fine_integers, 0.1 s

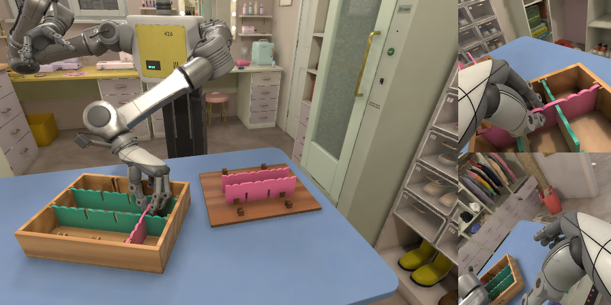R 488 -213 346, 50 75 -42, 76 -62 -20, 104, tips 9 -10 133, 25 112 135, 7 113 135, -11 113 131. L 812 206 60, 37 8 -93, 1 -100 -8, 1, tips 17 -41 134, 25 -58 135, 6 -58 135, -11 -46 60. Base. Camera 1222 444 454, -87 -12 -49, -14 99 1
48811,-21325,34550,-20748,-8239,-11732,10370,876,-998,13307,2490,11227,13491,654,11269,13534,-1140,11310,13134,81184,20639,5967,-30065,121,-5755,59,1703,-4127,13399,2517,-5828,13540,631,-5784,13517,-1076,-4634,6006,0,0,0

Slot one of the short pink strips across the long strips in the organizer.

48850,-21293,34534,-20749,-8234,-11725,10370,876,-994,13308,2491,11222,13493,654,11266,13535,-1140,11305,13136,81186,20661,5823,-30070,127,-5733,0,1702,-4027,13405,2518,-5934,13540,631,-5884,13517,-1074,-4621,6037,-1,1,-2
